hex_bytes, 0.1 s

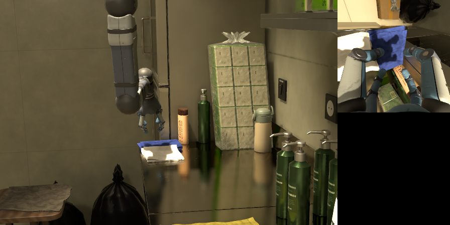R -85 461 2027, 7 91 42, 61 -37 70, 64, tips 0 -40 147, 40 0 146, 0 40 147, -40 0 147. Base. Camera 1369, 0 20 98, 100 3 0

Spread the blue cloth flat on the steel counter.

7EC8198688C17957FE933800800800800800800800800800800800800800800800
